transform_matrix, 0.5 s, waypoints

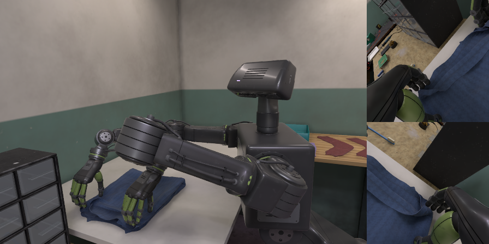R 620 4 33, -1 0 -100, 32 95 0, 63, tips 15 8 125, 21 86 125, 4 86 125, -12 86 122, -28 88 109. L 417 85 34, 2 2 -100, -59 -80 -2, 63, tips 15 -8 125, 21 -85 125, 4 -86 125, -12 -87 121, -26 -82 111. Base. Camera 173 732 461, 14 -97 -20, -99 -14 -4
right matrix: -0.948 0.317 -0.007 0.620 0.317 0.948 0.001 0.004 0.007 -0.002 -1.000 0.033; gripper: 0.063; thumb: 0.015 0.008 0.125; index: 0.021 0.086 0.125; middle: 0.004 0.086 0.125; ring: -0.012 0.086 0.122; little: -0.028 0.088 0.109
left matrix: 0.805 -0.594 0.015 0.417 -0.594 -0.804 0.019 0.085 0.001 -0.024 -1.000 0.034; gripper: 0.063; thumb: 0.015 -0.008 0.125; index: 0.021 -0.085 0.125; middle: 0.004 -0.086 0.125; ring: -0.012 -0.087 0.121; little: -0.026 -0.082 0.111
base: 0.000 0.000 0.000

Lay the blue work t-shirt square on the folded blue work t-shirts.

right matrix: -0.948 0.317 -0.008 0.619 0.317 0.948 0.001 0.004 0.007 -0.002 -1.000 0.029; thumb: 0.015 0.007 0.125; middle: 0.004 0.085 0.125; ring: -0.012 0.087 0.122
left matrix: 0.804 -0.595 0.016 0.416 -0.595 -0.803 0.019 0.086 0.002 -0.025 -1.000 0.031; thumb: 0.015 -0.007 0.125; index: 0.021 -0.086 0.125; little: -0.027 -0.084 0.110
